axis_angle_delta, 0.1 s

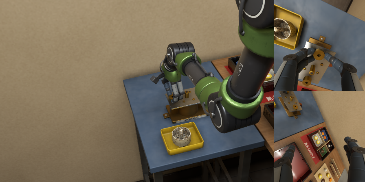R 583 69 311, 58 33 -75, 81 -11 58, 126, tips 0 -75 146, 12 74 147, -12 74 147. L 562 434 96, -2 -1 -100, 83 56 -2, 22, tips 0 21 146, 12 -20 147, -12 -17 146. Base. Camera -459 370 965, 76 15 -63, 10 -99 -11

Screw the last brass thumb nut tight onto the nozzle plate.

right position: 0.0 0.0 0.0
left position: 0.0 0.0 0.0; rotation: -0.07 0.03 -1.00 1.4; gripper: 2.7; thumb: 0.0 0.3 0.0; index: 0.0 -0.2 0.0; middle: 0.0 -0.3 0.0
base: 0.0 0.0 0.0
